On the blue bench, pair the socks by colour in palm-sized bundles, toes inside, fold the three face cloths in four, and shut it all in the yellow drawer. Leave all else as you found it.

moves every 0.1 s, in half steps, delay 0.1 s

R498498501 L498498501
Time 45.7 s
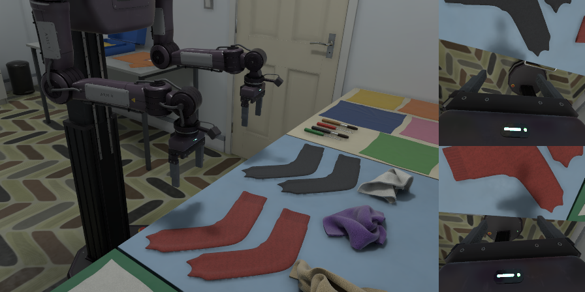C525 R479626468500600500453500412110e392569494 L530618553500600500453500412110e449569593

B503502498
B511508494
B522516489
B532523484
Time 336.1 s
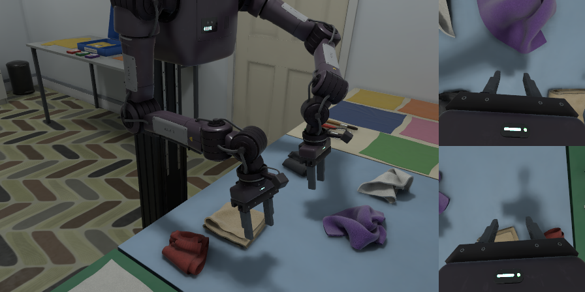C525 R527635421516598487426503433060e445587483 L575636476514598489439500421050e581546551

B512522500
B505510500
hold
hold
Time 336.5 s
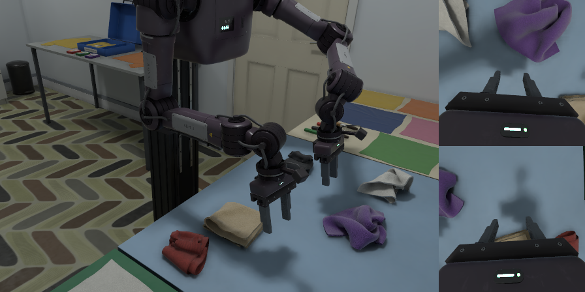C525 R536634425516598487426503433060e456587489 L584636480513598489439499421050e592546556

hold
hold
hold
hold
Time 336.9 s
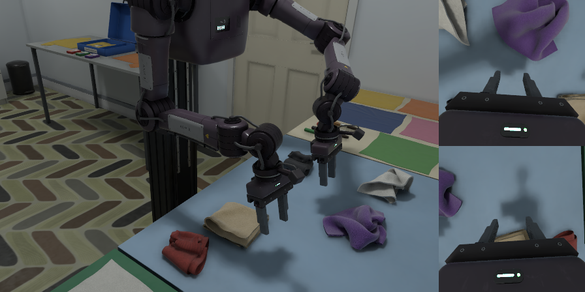C525 R535635425517598487426504433060e456587488 L582636479514598489439500421050e592546556

L497498502
hold
hold
hold
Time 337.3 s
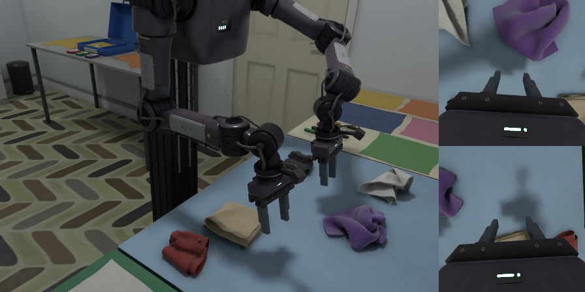C525 R535634425516598487426504433060e456587488 L582636480514598489439500421050e592546556

L497500499
L492500496498504501500
L483498490496510501500e496510501
L470498482494514502500e491518501
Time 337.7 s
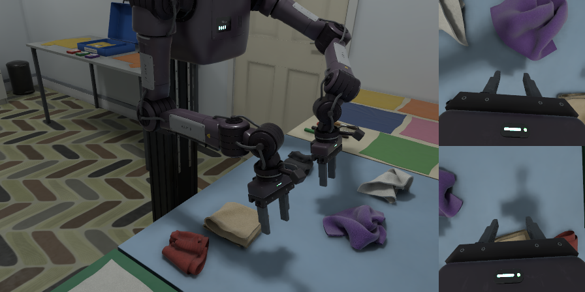C525 R535635425516598487426504433060e456587488 L581636479513598488437499422050e592546556

L461498476491518501500e487522502
L454496468489520502500e485526503
L449494465487524502500e482532505
L444490461484528501500e478536507
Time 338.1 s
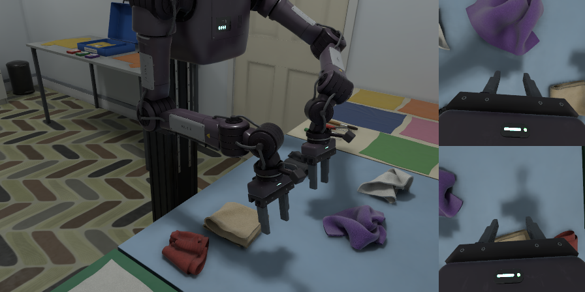C525 R535635425516598487426504433060e456587488 L572636472509597479426493433050e589551556

L442484457483528500500e474538508
L443480456482528498500e469542511
L445476455478528496500e464546515
L450472459478528493500e462548519
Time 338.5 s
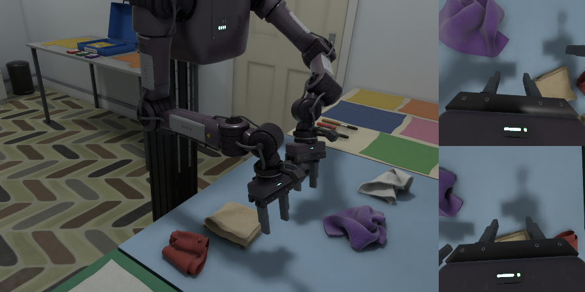C525 R535634425517598487426504433060e456587488 L560632462504594465413486452050e583560558

L461466464480524492500e458546519
L471464469480522489500e451546521
L484466477483520485500e448546526
L495468486487516485500e444544528
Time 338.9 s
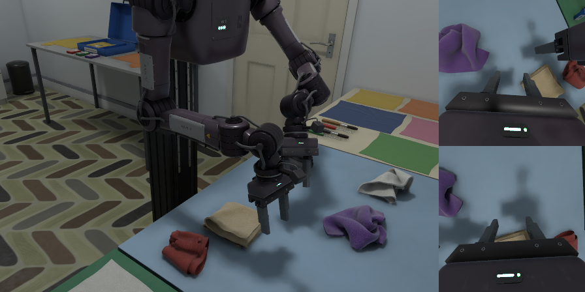C525 R535635425517598487426504433060e456587488 L552625454503587451405487471050e573570563

L508472497490512482500e442540528
L521480510496510481500e439536532
L530488523502510482500e438532533
L538496537505508482500e436528534
